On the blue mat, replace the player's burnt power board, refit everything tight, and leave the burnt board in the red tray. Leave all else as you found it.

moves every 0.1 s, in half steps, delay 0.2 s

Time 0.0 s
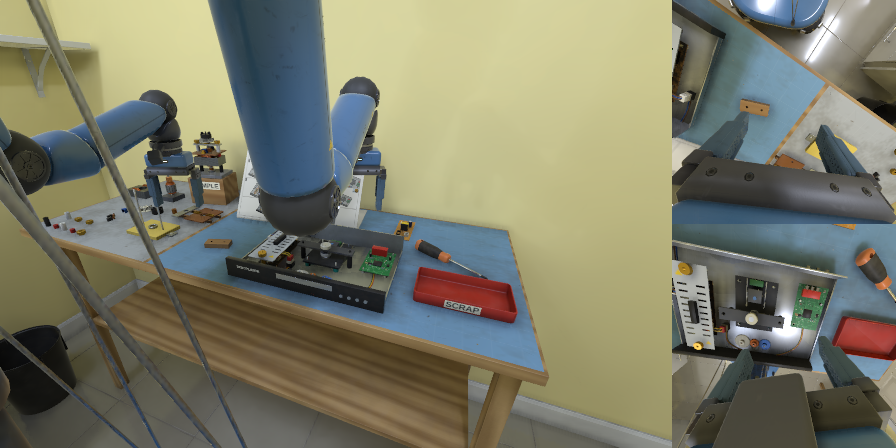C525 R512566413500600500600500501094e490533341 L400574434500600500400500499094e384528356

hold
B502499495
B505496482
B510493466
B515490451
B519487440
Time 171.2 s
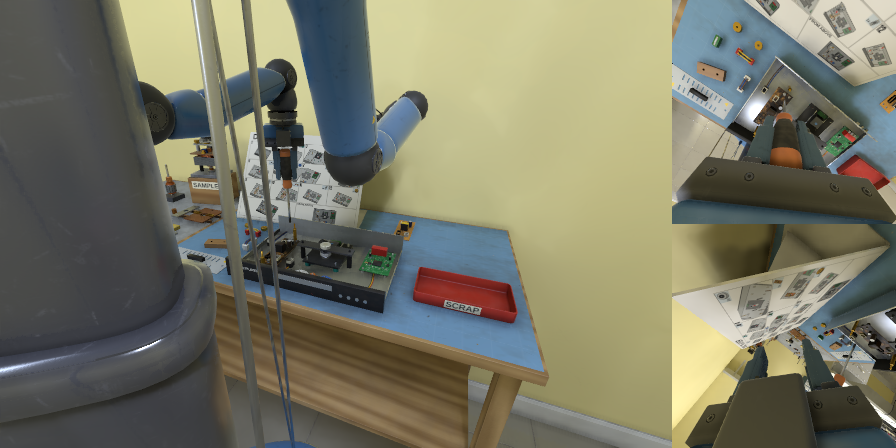C525 R507550476432560543512566426050e508530383 L469558442500600501599500510030e424513377

L500502502498564502500
L500502502500550502500
L500502500500528500500
L500500498
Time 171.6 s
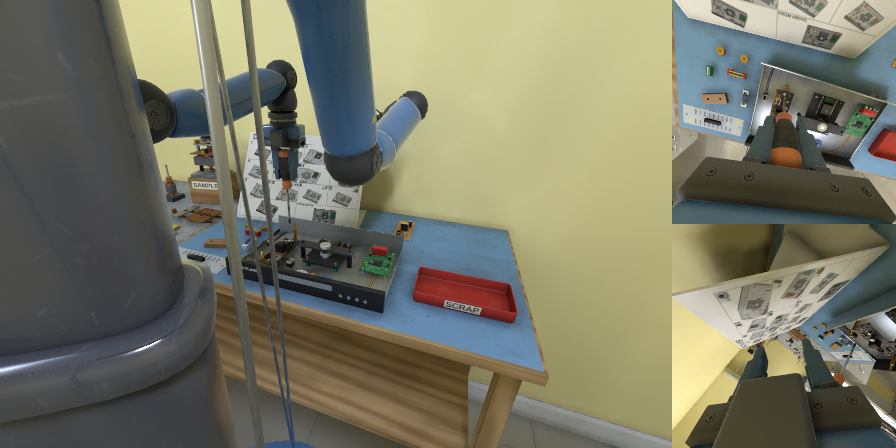C525 R507550476432560543512566426050e508530383 L469558443500600500596500471030e424512378

hold
hold
hold
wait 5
L500512500
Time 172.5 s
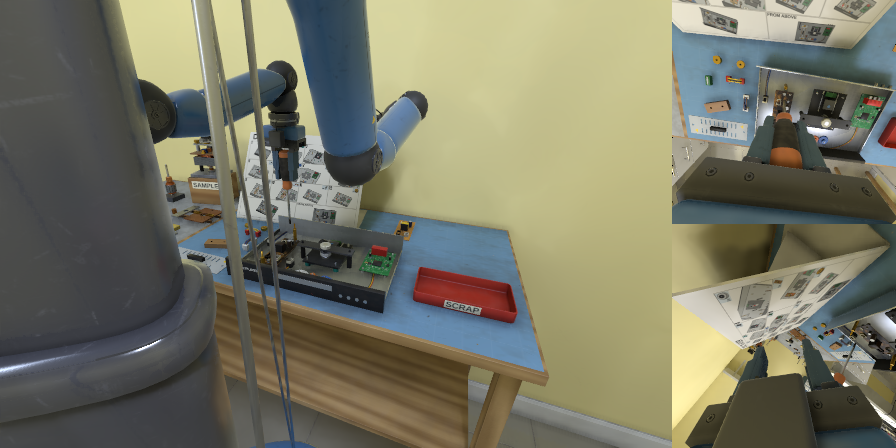C525 R507550476432560543512566426050e508530383 L469559442500600500593500464030e424512378

L500526502
L500536502
L500538502
L500534500
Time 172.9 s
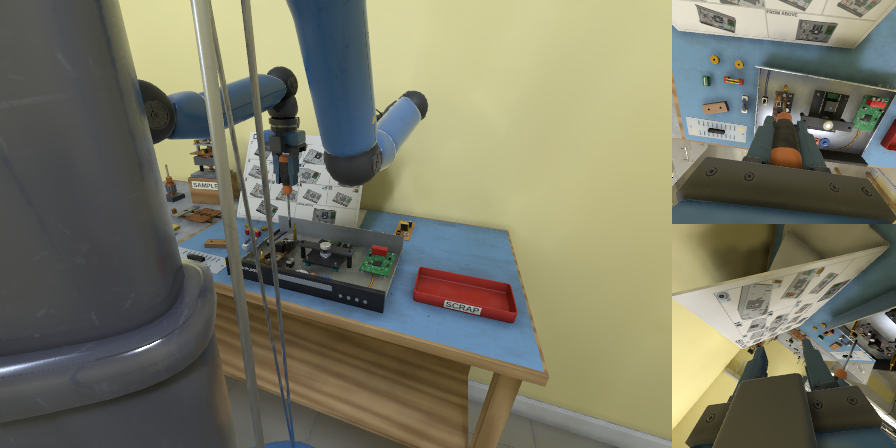C525 R507550476432560543512566426050e508530383 L469564443500600500593500464030e424512378

L500526500
L500518498
L500512500
L500512500
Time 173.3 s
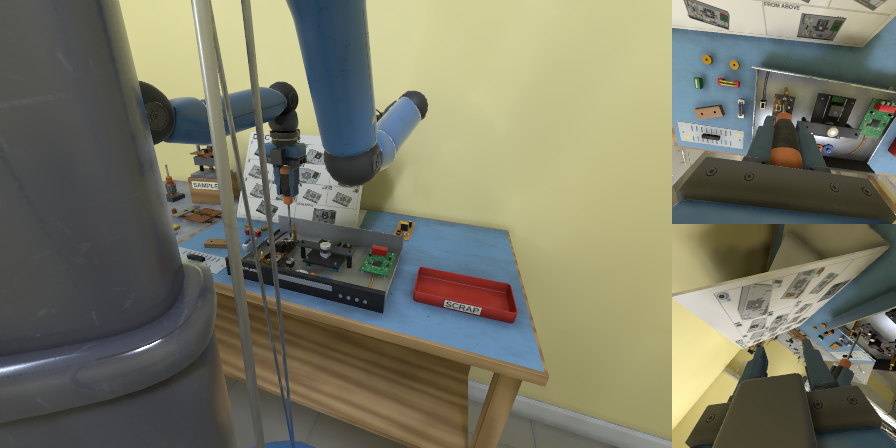C525 R507550476432560543512566426050e508530383 L469570443500600500593500464030e423513377

L500510500500494500500
L500506498500454500500
L500508498500412500500
L500508498500394500500
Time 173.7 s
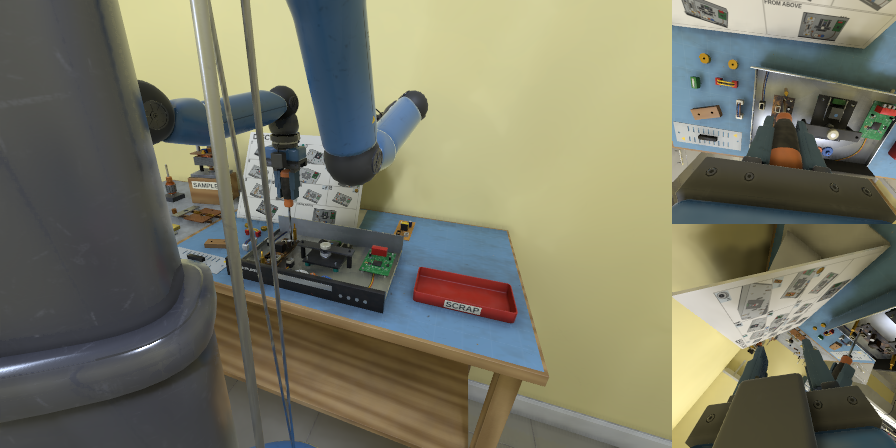C525 R507550476432560543512566426050e508530383 L469571443500600500595500470030e424512378

L500508500500390500500
L500506500500390500500
L500506500500388500500
L500506500500388500500
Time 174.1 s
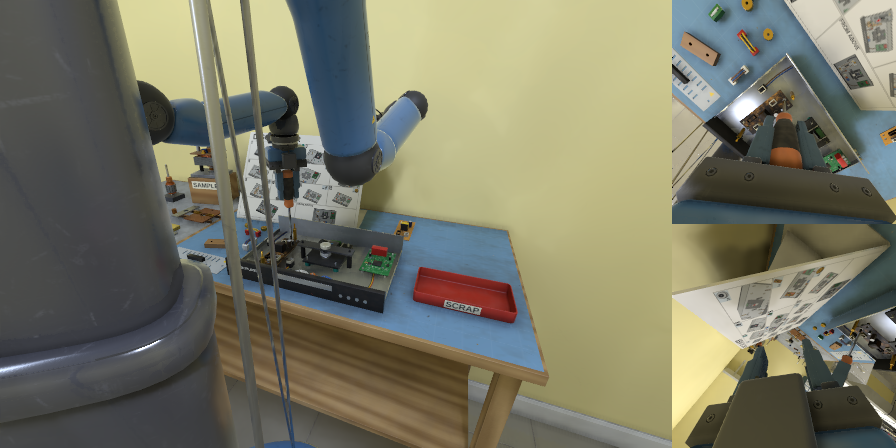C525 R507550476432560543512566426050e508530383 L469572443500600500584500555030e424513377

L500506500500390500500
L500506500500390500500
L500506502500390500500
L500506502500390500500
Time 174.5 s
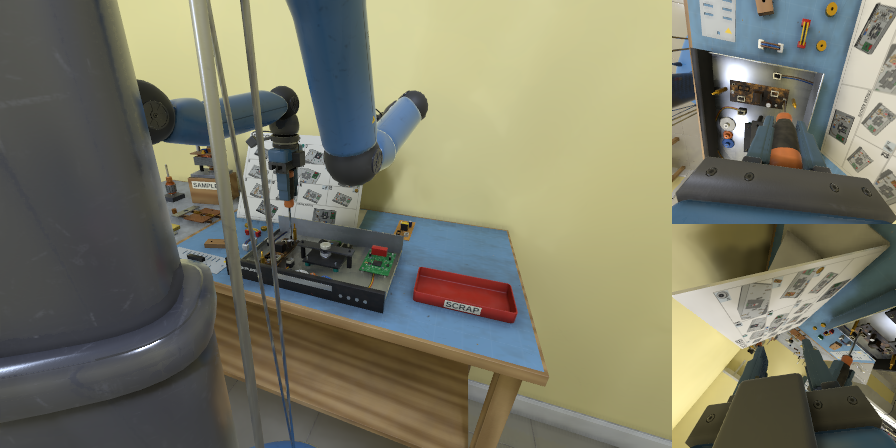C525 R507550476432560543512566426050e508530383 L469571443500600500516500599030e424512378

L500506502502388500500
L500506500502388500500
L498506502502390500500
L498506502500390500500
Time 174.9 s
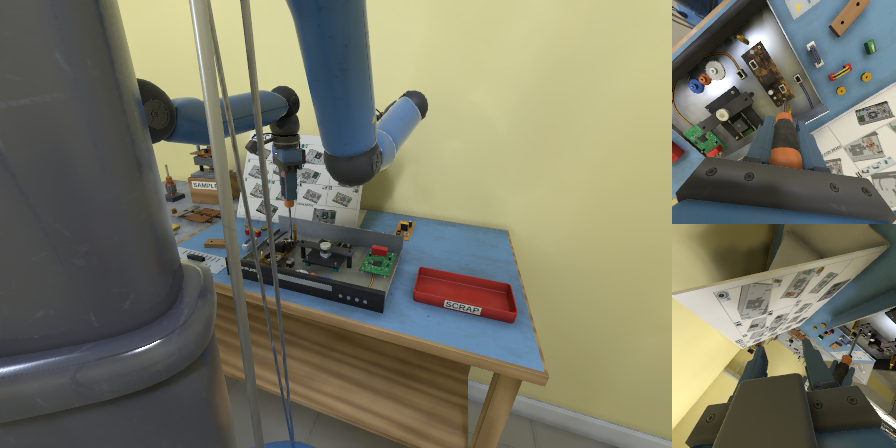C525 R507550475432560543512566426050e508530383 L470571443500600500446500584030e424512378

L498506502500388500500
L498506502502388500500
L498506500502390500500
L498506502502390500500
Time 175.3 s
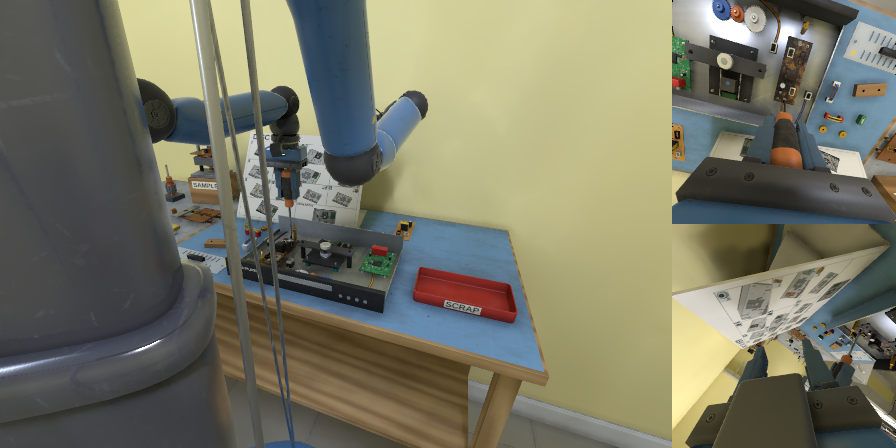C525 R507550476432560543512566426050e508530383 L470571443500600499401500517030e424512378

L498506502500388500500
L496506501500388500500
L498506500500390502500
L498506500500390502500
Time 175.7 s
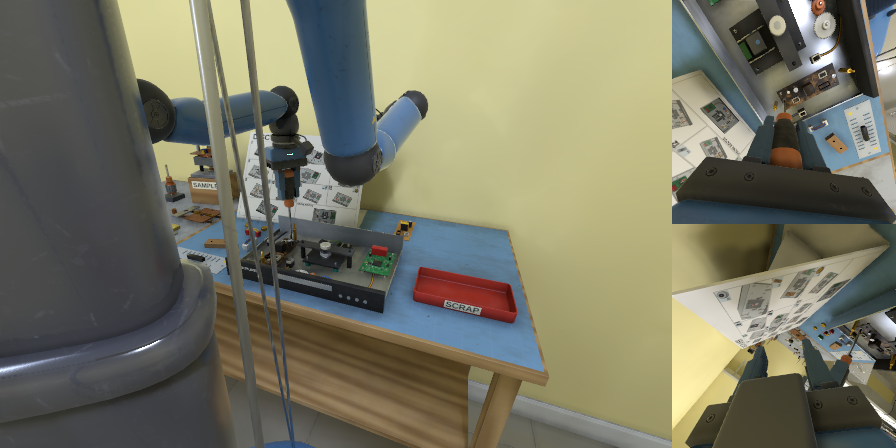C525 R507550476432560543512566426050e508530383 L469571443501600500428500431030e424512378

L497506497502388502500
L497506497502388500500
L497506497500390500500
L498506500500390500500
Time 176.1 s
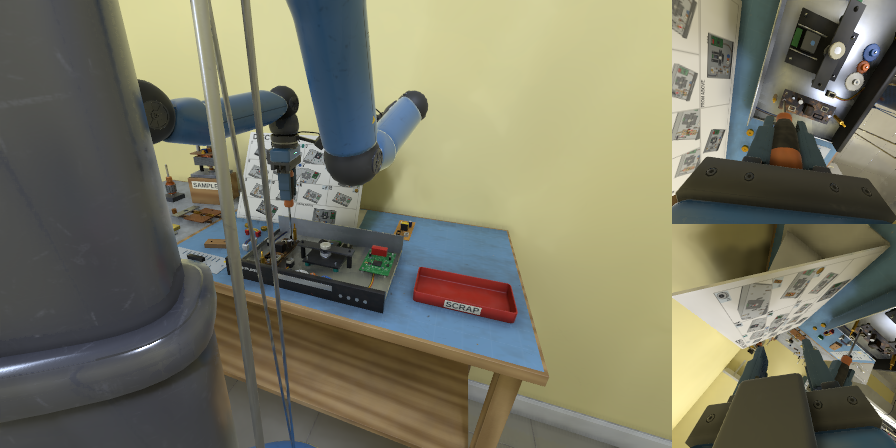C525 R507550476432560543512566426050e508530383 L469571443500600500492500400030e424512378

L498506500500396502500
L498506500500434502500
hold
hold
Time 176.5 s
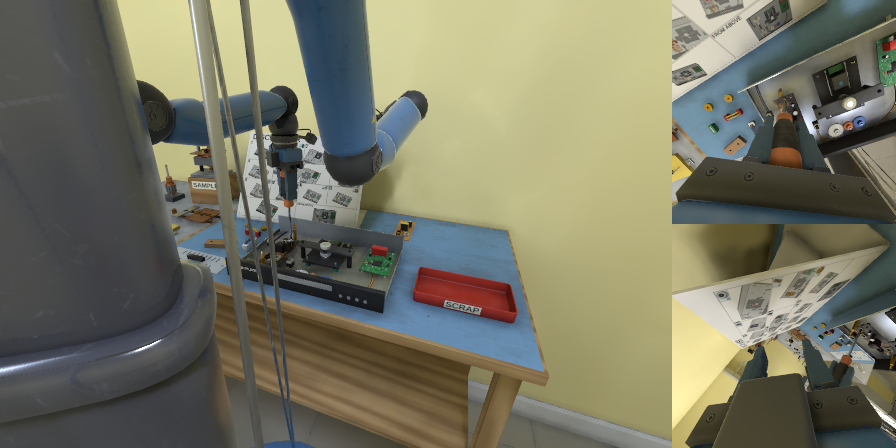C525 R507550476432560543512566426050e508530383 L469571443500600500563500422030e423513377

hold
L498498500
L498492500500506500500
L498490500500546500500
L500494500500588502500
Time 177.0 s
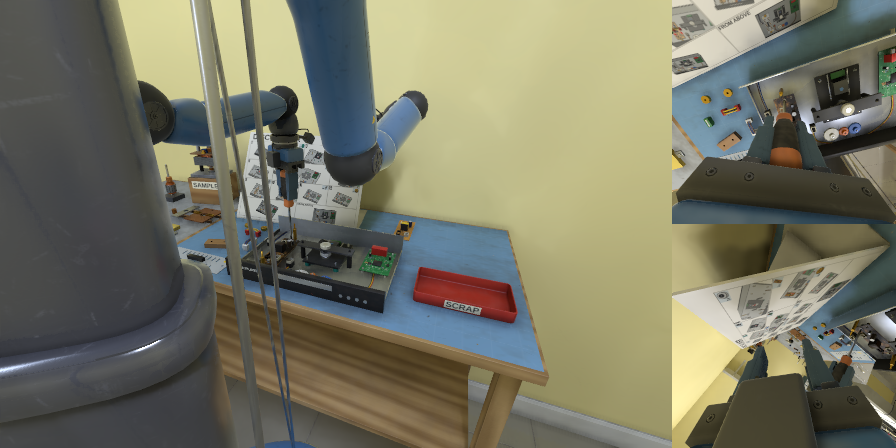C525 R507550476432560543512566426050e508530383 L469571443501600500566500425030e423513377

L500498500500606502500
L500498500500608500500
L500498500500608498500
L500498500500610498500
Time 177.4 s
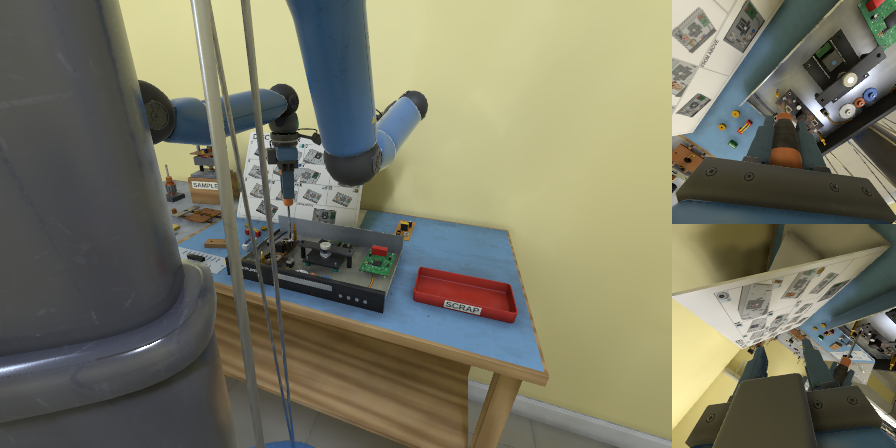C525 R507550476432560543512566426050e508530383 L469570443499600500517500402030e424512378

L500498500500610500500
L500500500500610500500
L502500500500610500500
L502498500500610500500
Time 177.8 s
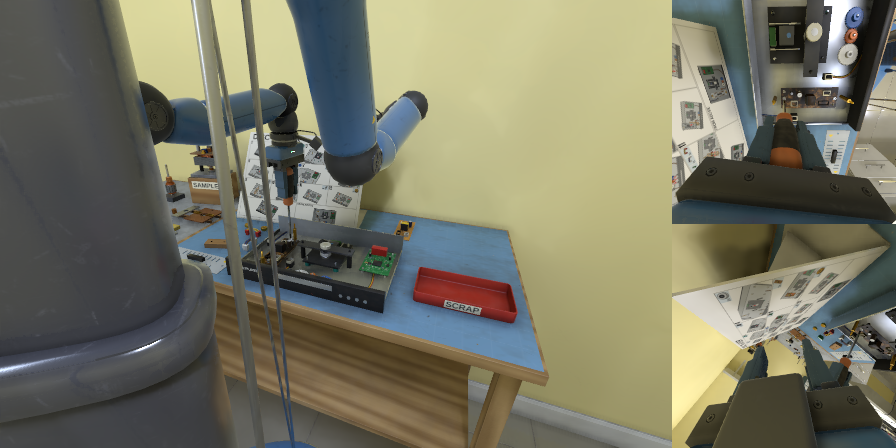C525 R507550476432560543512566426050e508530383 L469570443500600500439500420030e423513377

L502498500500610500500
L500500498500610500500
L500500498500610500500
L500498498500610500500
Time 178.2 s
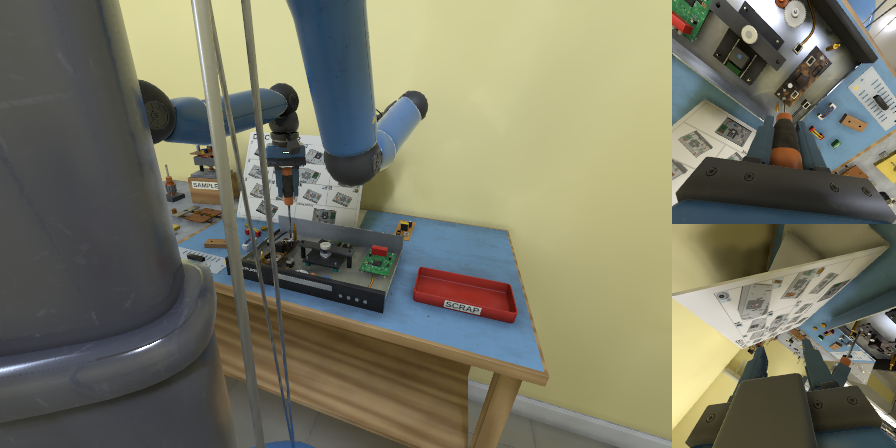C525 R507550476432560543512566426050e508530383 L469570443500600500400500491030e424512378

L500498500500610500500
L500498500500610500500
L500500498500608500500
L500500498500608500500
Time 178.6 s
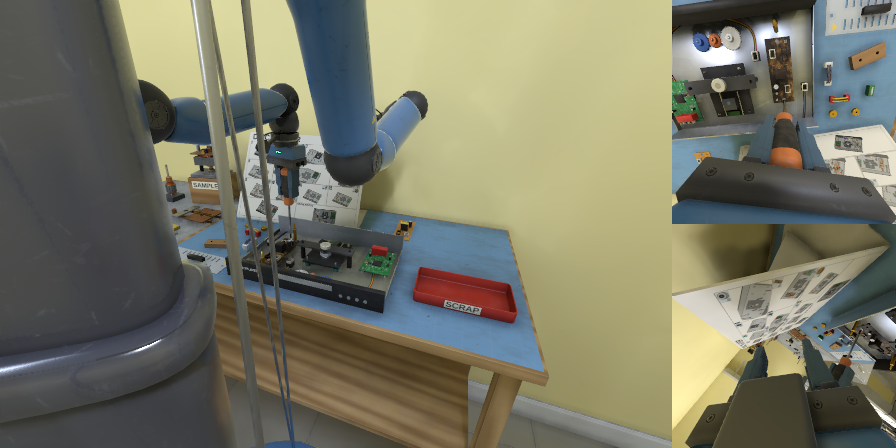C525 R507550476432560543512566426050e508530383 L469570443500600500427500568030e424512378

L500500498502610500500
L500498498502610500500
L498498498500610500500
L498498500500610500500
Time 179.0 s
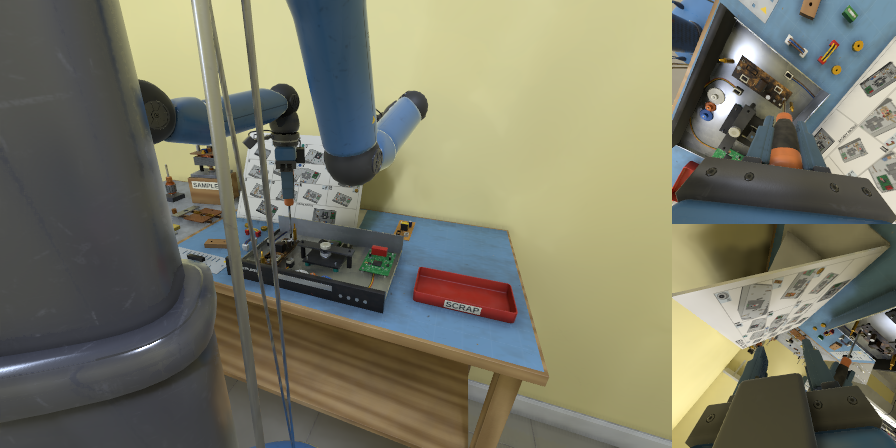C525 R507550476432560543512566426050e508530383 L469570443500600500500500600030e424512377

L498500500500610500500
L498500500500602500500
L500508500500564500500
L500514500500516500500
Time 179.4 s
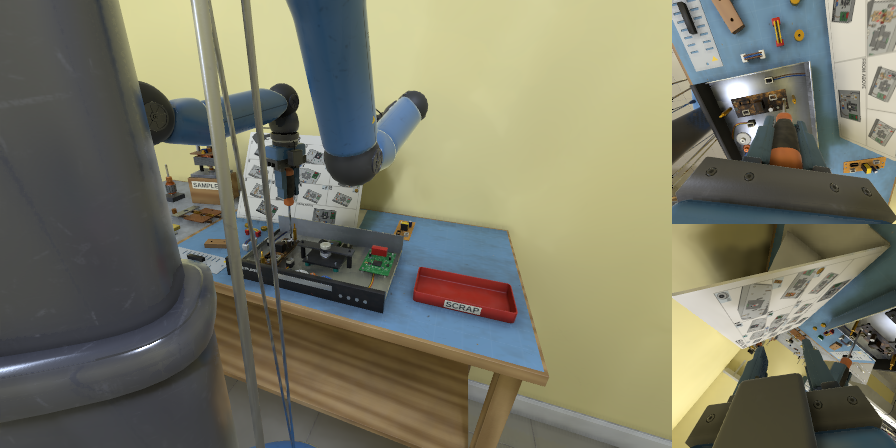C525 R507550476432560543512566426050e508530383 L469570443500600500580500560030e423513377

L500510500500458500500
L500506500500412500500
L500506500500392500500
L500506500500388500500
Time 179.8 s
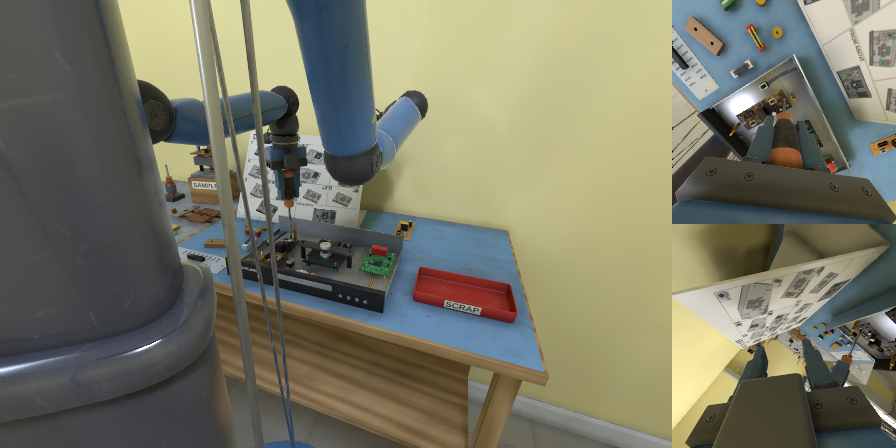C525 R507550475432560543512566426050e508530383 L469571443500600500578500563030e424512378

L500506500500388500500
L500506500500388500500
L500506502502388500500
L500506502502388500500
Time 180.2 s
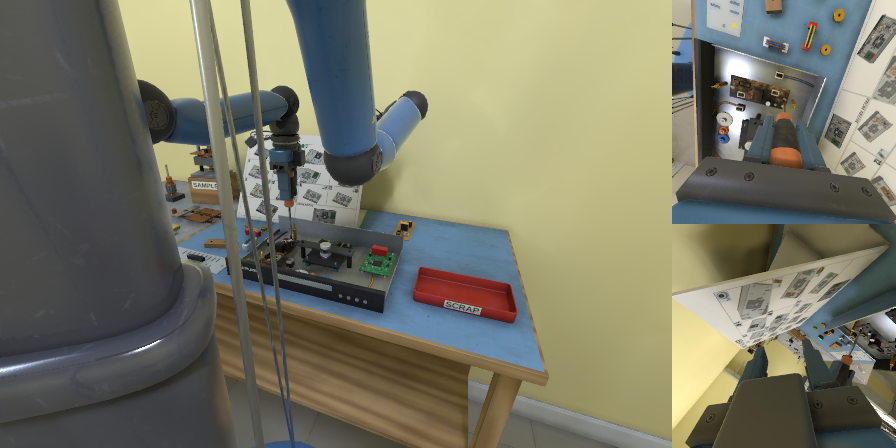C525 R507550476432560543512566426050e508530383 L469571443500600500517500599030e424512378

L498506502500388500500
L498506502500388500500
L498506502502388500500
L498506500502386500500
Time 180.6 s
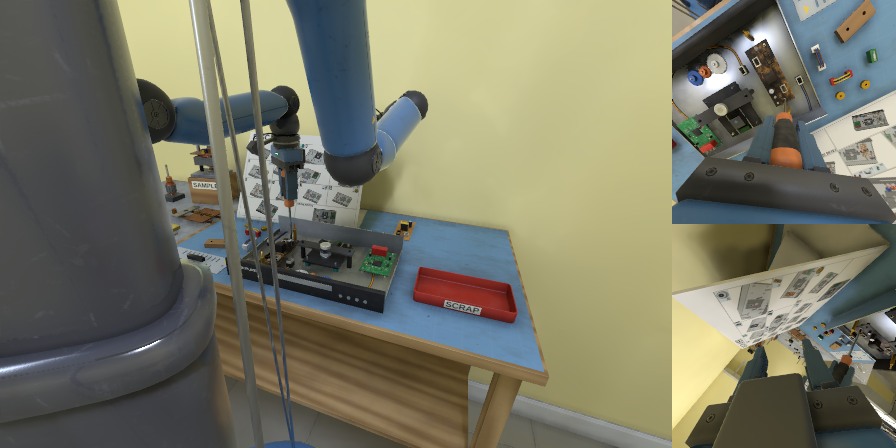C525 R507550475432560543512566426050e508530383 L469571443500600499431501572030e424512378

L498506502502386500500
L498506502502388502500
L498506502500388502500
L496506499502388500500
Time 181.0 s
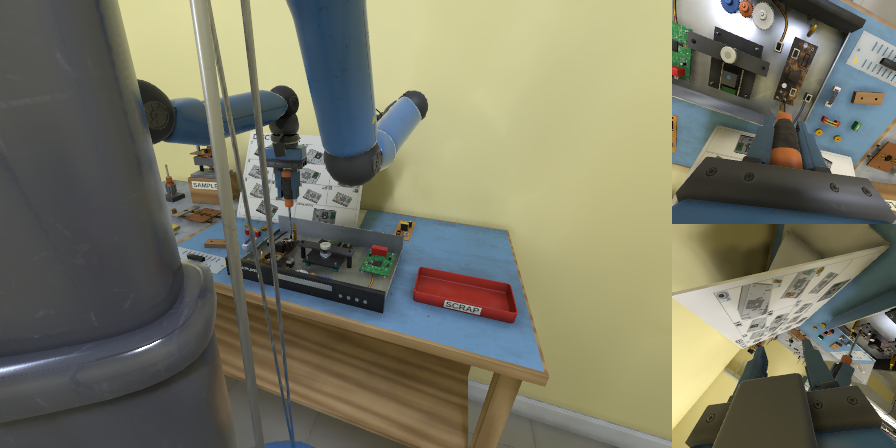C525 R507550476432560543512566426050e508530383 L469571443500600500400501507030e424512378

L496506499502388500500
L496506499502388500500
L498506500500388502500
L498506500500388502500
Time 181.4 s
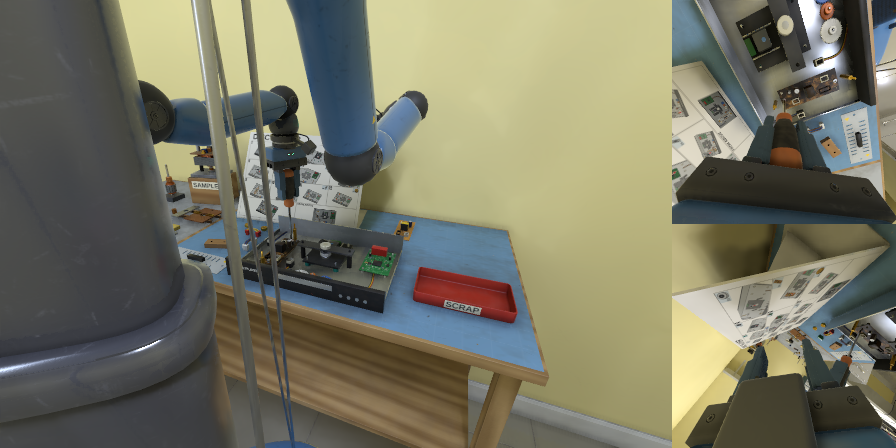C525 R507550476432560543512566426050e508530383 L469571443501600500427500431030e423513378

L498506500500388502500
L498506498500388500500
L498506498502388500500
L498506498502394500500
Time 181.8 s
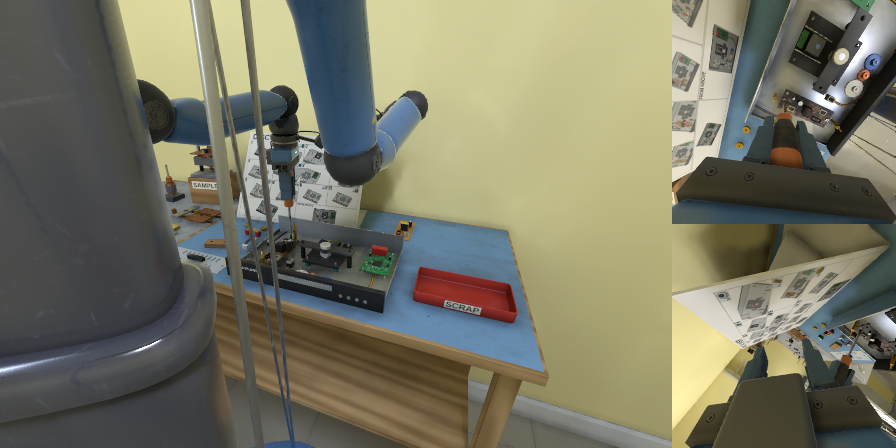C525 R507550476432560543512566426050e508530383 L469571443500600500512499401030e423512378

L498506500500434500500
L498506500500476502500
L498506500500494502500
hold
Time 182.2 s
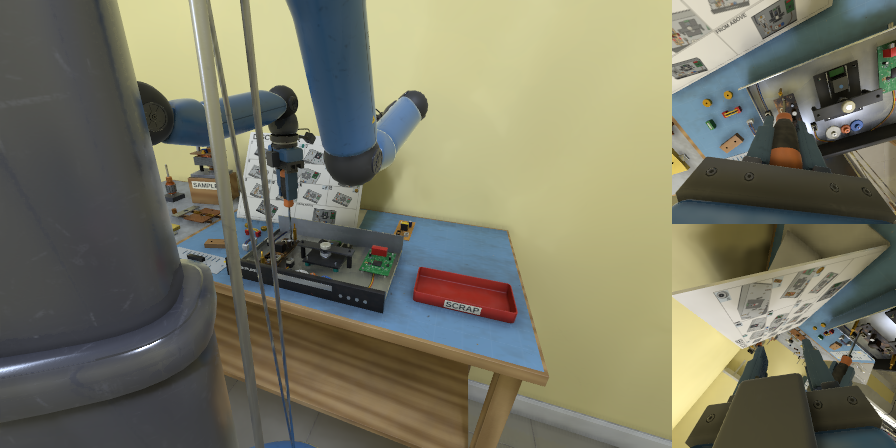C525 R507550475432560543512566426050e508530383 L469571443501600500565500424030e423513377

L498506500
L498498500
L498492500500506500500
L498490500500546500500
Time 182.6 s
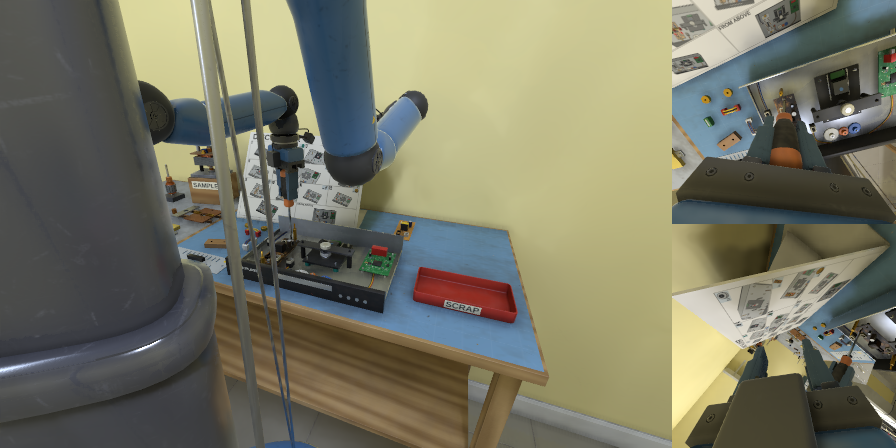C525 R507550476432560543512566426050e508530383 L469571443500600500566500425030e423513377

L500494500500588502500
L500498500500606500500
L500498500500608500500
L500498500500610500500
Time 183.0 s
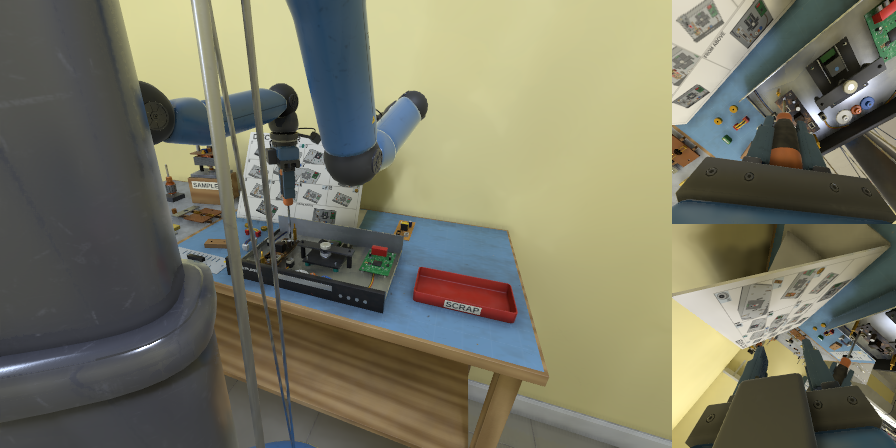C525 R507550476432560543512566426050e508530383 L469570443500600500528500404030e423513377

L500498500500610500500
L500500500500610500500
L500500500500610500500
L502500500500610500500
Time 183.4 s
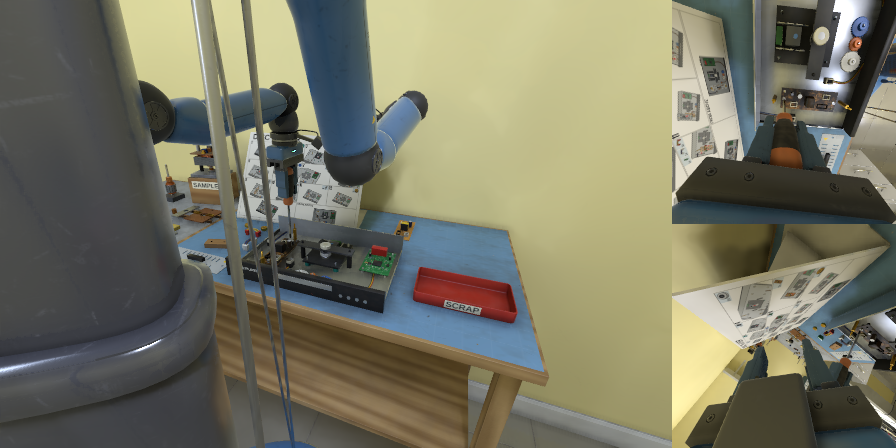C525 R507550476432560543512566426050e508530383 L469570443500600500439500420030e424513377

L502498500500610500500
L500498500500610500500
L500498500500608500500
L500500498500608500500
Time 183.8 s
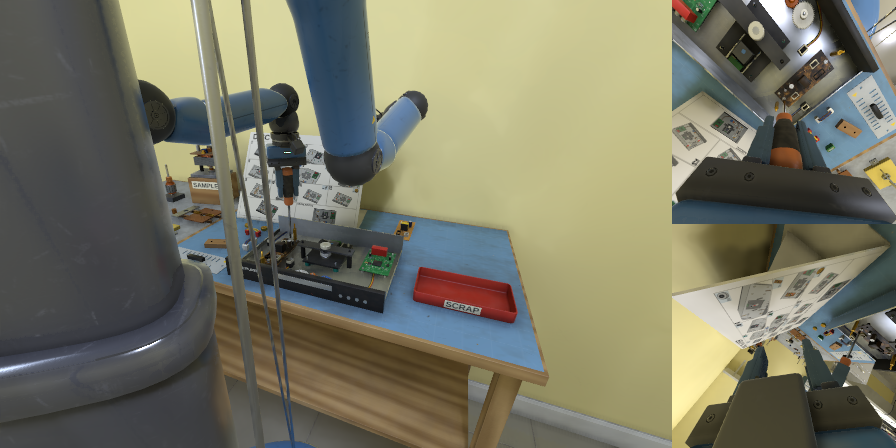C525 R507550476432560543512566426050e508530383 L469570443500600500402500481030e424512378

L500500498500610500500
L500500498500610500500
L502498500500610500500
L502498500500610500500
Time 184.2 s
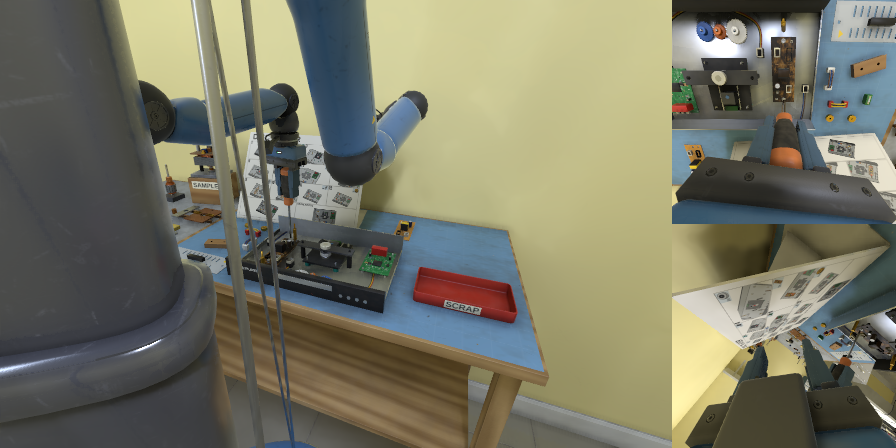C525 R507550476432560543512566426050e508530383 L469570443500600500426500568030e424513377

L500498498500610500500
L498500498500610500500
L498500498500610500500
L500498498500610500500
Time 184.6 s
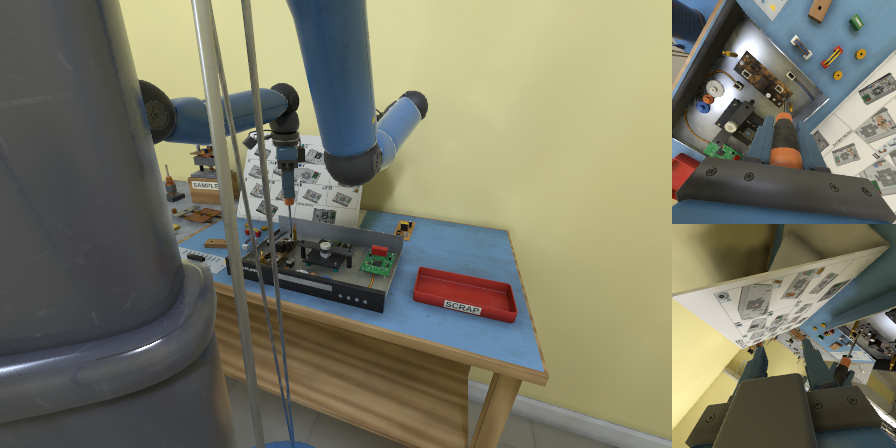C525 R507550476432560543512566426050e508530383 L469570443500600500500500600030e424512377

L500498498500610500500
L500498500500610500500
L498500500500602500500
L498508500500564500500
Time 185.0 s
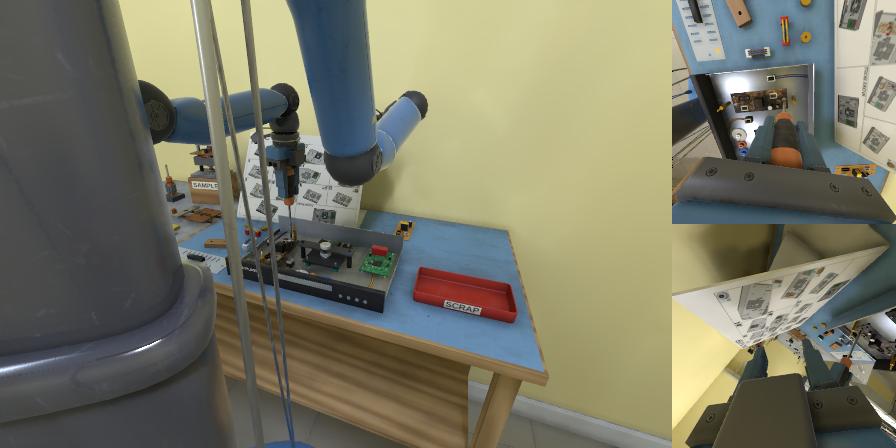C525 R507550476432560543512566426050e508530383 L469570443500600500567500574030e424512377

L498514498500514500500
L500510500502458500500
L500510500500412500500
L500508500500392500500
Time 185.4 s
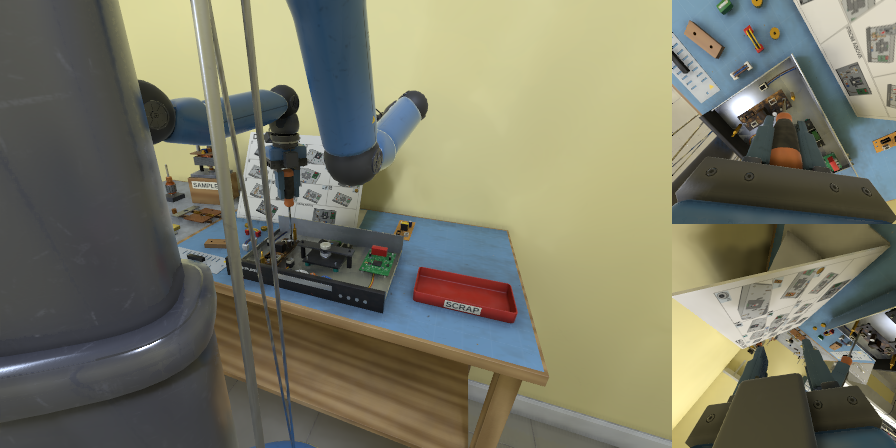C525 R507550476432560543512566426050e508530383 L469571443500600500583500556030e424512377

L500506500500388500500
L500506502500388500500
L500506502500388500500
L500506502502388500500
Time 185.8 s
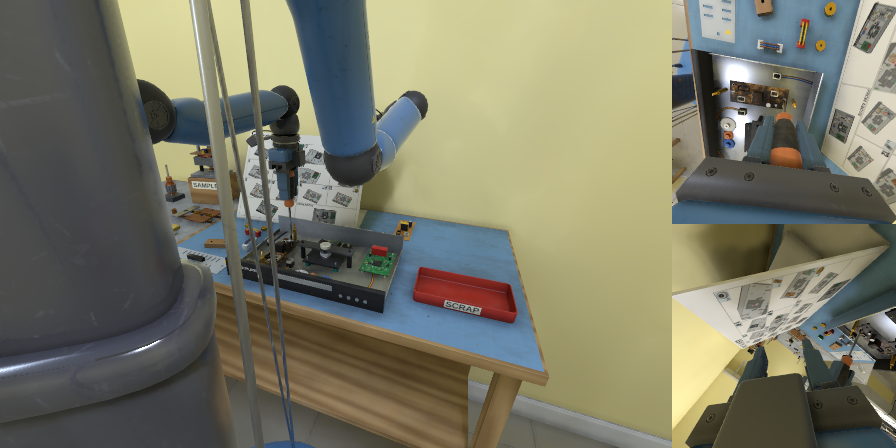C525 R507550476432560543512566426050e508530383 L470571443500600499516501599030e424512378

L498506500502388500500
L498506502502388500500
L498506502502388500500
L498506502502388500500
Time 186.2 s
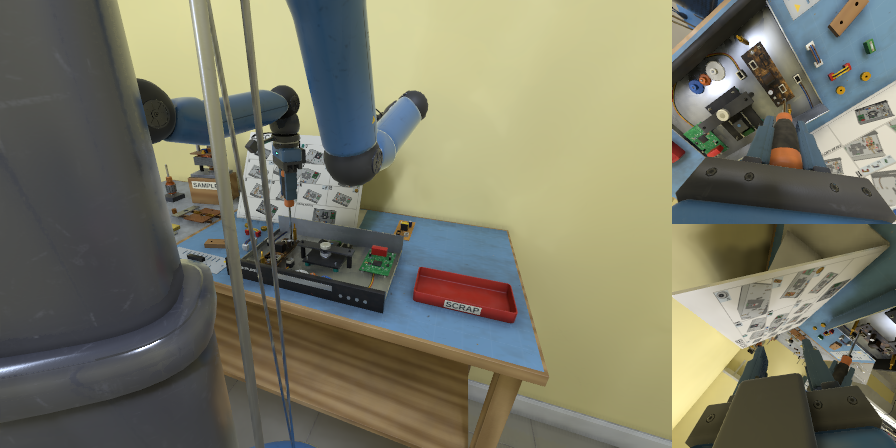C525 R507550475432560543512566426050e508530383 L470571443500600500438500579030e424512378

L498506502502388500500
L498506502502388500500
L498506502502388500500
L496506501500388500500
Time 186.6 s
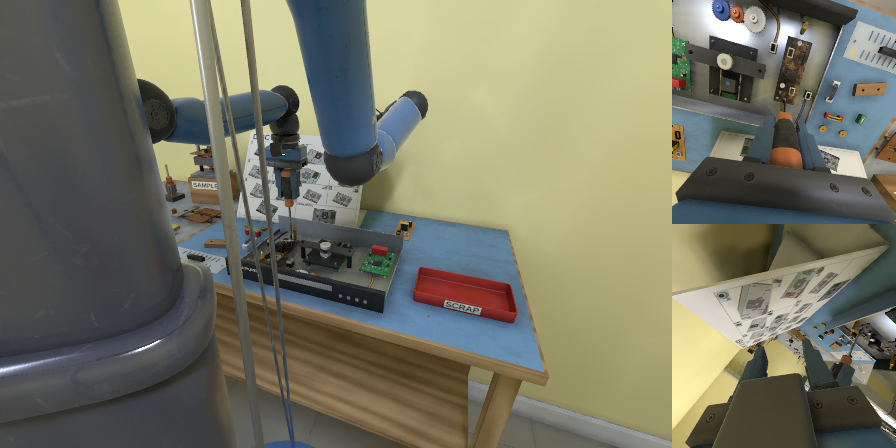C525 R507550476432560543512566426050e508530383 L469571443500600500400500507030e424512378

L496506501500388500500
L498506500502388502500
L498506500502388502500
L496506499502388502500
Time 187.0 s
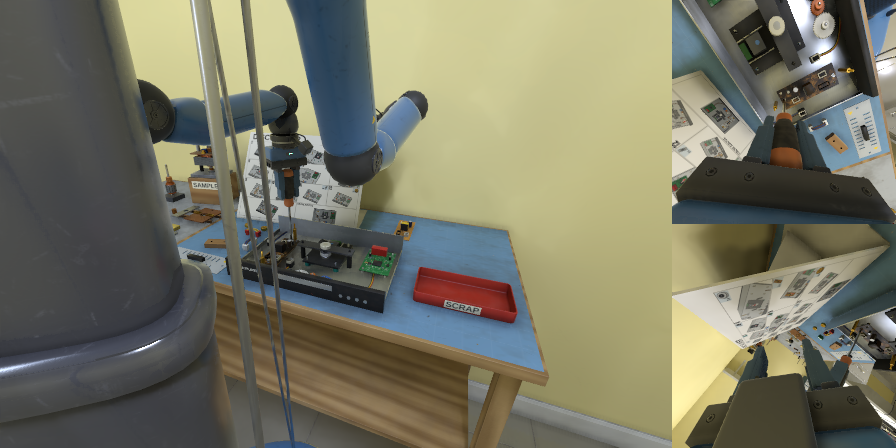C525 R507550476432560543512566426050e508530383 L469571443501600499421500439030e423512378

L496506499500388500500
L496506499500388500500
L498506498500388502500
L498506498500388502500
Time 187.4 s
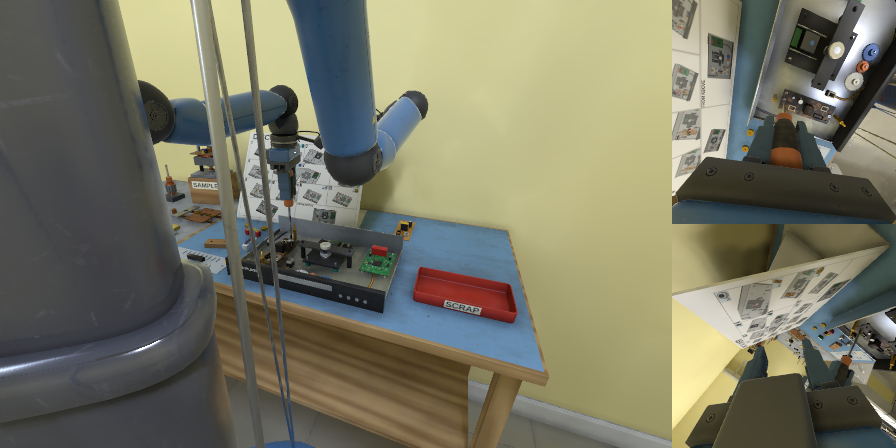C525 R507550476432560543512566426050e508530383 L469571443501600500492500400030e423513378

L498506498500396502500
L498506498500434502500
hold
hold
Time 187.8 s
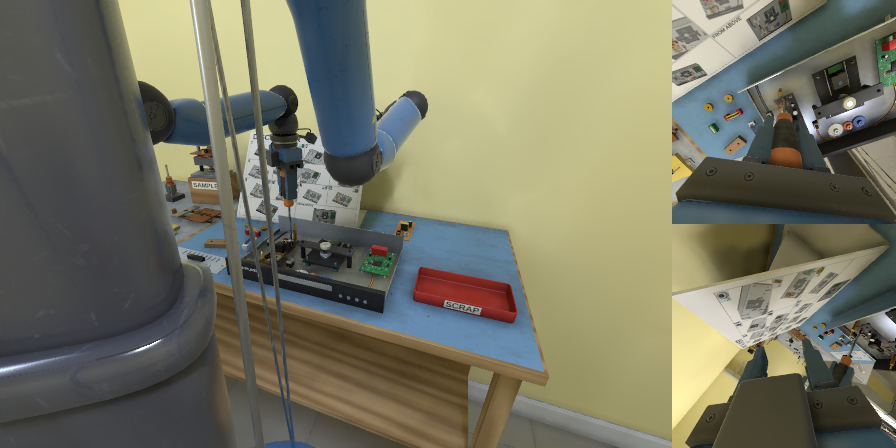C525 R507550476432560543512566426050e508530383 L469571443501600500563500422030e423513377

L498506500500498500500
hold
hold
L498498498
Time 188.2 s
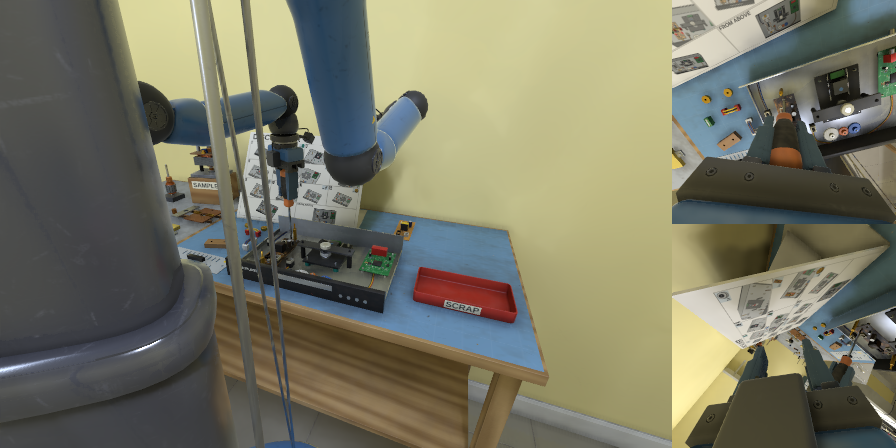C525 R507550476432560543512566426050e508530383 L469571443501600500566500425030e423513377

L498492498500508502500
L500490500500546502500
L500494500500586502500
L498498500500606500500
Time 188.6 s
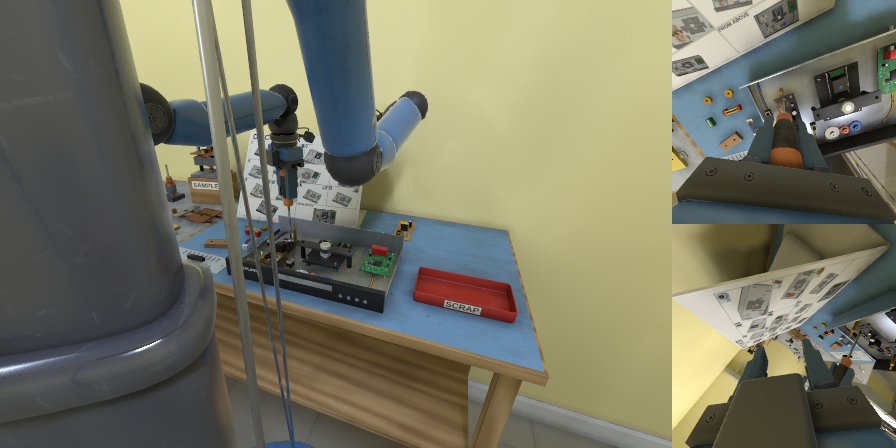C525 R507550476432560543512566426050e508530383 L469570443500600500554500416030e423513377

L498498500500610500500
L500498502500608500500
L502500502500608500500
L502500500500610500500
